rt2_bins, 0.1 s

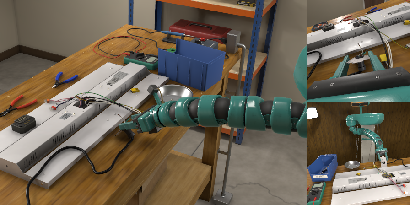R 516 533 63, 69 53 -49, 61 -79 0, 54. Camera -632 850 808, 82 -29 -49, -31 -95 3

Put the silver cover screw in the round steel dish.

0 128 128 128 128 128 128 73
